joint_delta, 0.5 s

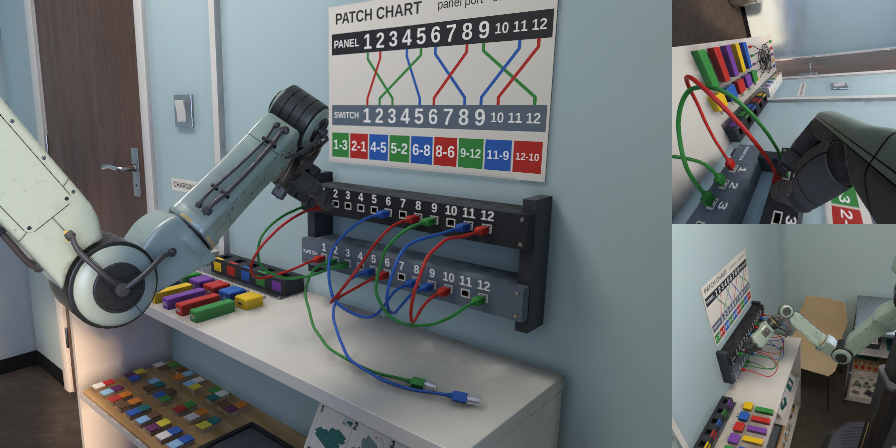R joints -68 26 102 42 -83 -96, 192 662 234, 20 72 -67, -94 32 7, 1, tips 17 41 149, 22 69 152, 8 54 78, -13 51 68. Torso joints 644. Base. Camera 698 -254 411, -45 87 -20, 89 45 0

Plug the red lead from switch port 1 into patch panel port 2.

R499503496498506516499t503511497i501489497m500500500r500500500
